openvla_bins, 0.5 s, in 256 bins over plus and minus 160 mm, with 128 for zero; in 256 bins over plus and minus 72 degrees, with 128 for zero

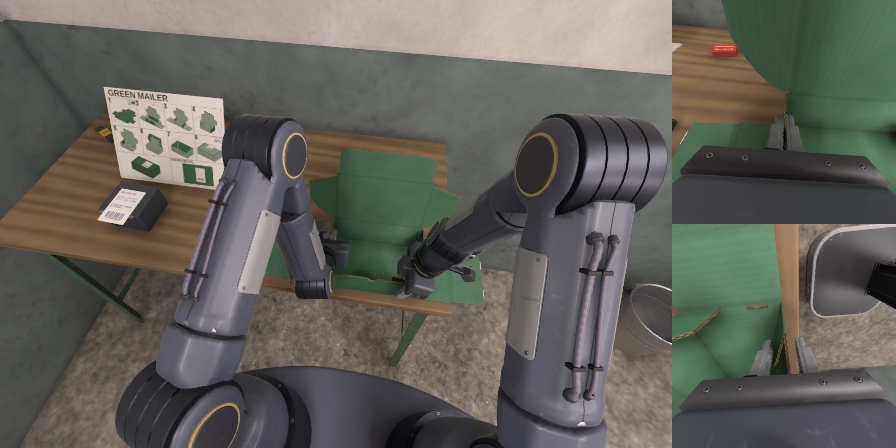R 157 150 793, -25 53 81, -17 80 -58, 33. L -13 26 871, 14 -41 90, 99 14 -10, 2. Base. Head 10 54. Camera 1582, 0 -59 -81

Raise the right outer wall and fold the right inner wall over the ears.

131 116 122 128 128 128 115 128 128 128 128 128 128 0 128 128 128 128 128
